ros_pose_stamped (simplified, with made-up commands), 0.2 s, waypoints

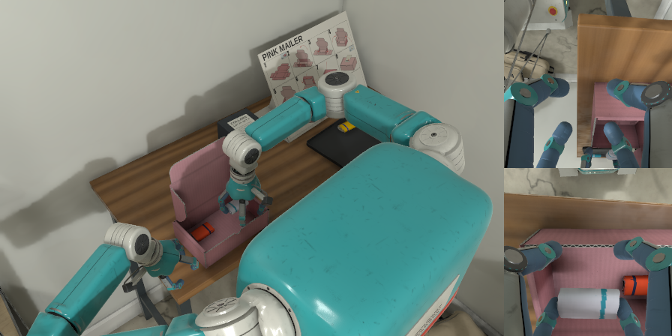R 391 -61 895, -1 0 -100, 73 68 -1, 72, tips 0 -40 123, 39 0 123, 0 46 123, -45 0 123. L 366 165 893, -2 -47 -88, 72 60 -34, 50, tips 0 32 123, 32 0 123, 0 -31 123, -32 0 123. Base. Camera -217 481 1841, 52 -49 -70, -69 -72 -1
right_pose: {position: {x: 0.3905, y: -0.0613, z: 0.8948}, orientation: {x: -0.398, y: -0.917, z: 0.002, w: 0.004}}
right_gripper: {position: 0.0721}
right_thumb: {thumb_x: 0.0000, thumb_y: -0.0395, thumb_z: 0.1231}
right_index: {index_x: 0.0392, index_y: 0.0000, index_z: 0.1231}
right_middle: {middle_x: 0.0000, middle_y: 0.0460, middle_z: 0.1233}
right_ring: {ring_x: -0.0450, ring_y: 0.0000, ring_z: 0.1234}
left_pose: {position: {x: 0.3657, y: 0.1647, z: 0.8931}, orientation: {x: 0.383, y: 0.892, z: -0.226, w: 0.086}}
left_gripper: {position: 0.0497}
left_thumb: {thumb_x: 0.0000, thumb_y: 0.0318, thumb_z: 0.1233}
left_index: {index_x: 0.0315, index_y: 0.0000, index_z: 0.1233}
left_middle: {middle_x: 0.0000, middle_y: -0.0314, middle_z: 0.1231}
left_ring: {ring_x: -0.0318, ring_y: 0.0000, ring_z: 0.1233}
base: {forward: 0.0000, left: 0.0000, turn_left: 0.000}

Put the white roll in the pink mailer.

right_pose: {position: {x: 0.4211, y: -0.0633, z: 0.8804}, orientation: {x: -0.397, y: -0.918, z: -0.001, w: 0.004}}
right_gripper: {position: 0.0571}
right_thumb: {thumb_x: 0.0000, thumb_y: -0.0391, thumb_z: 0.1232}
right_index: {index_x: 0.0395, index_y: 0.0000, index_z: 0.1231}
right_middle: {middle_x: 0.0000, middle_y: 0.0040, middle_z: 0.1093}
right_ring: {ring_x: -0.0060, ring_y: 0.0000, ring_z: 0.1104}
left_pose: {position: {x: 0.3657, y: 0.1639, z: 0.8932}, orientation: {x: 0.383, y: 0.892, z: -0.226, w: 0.086}}
left_gripper: {position: 0.0498}
left_index: {index_x: 0.0316, index_y: 0.0000, index_z: 0.1233}
left_middle: {middle_x: 0.0000, middle_y: -0.0315, middle_z: 0.1231}
left_ring: {ring_x: -0.0321, ring_y: 0.0000, ring_z: 0.1235}
base: {forward: 0.0001, left: 0.0000, turn_left: 0.000}
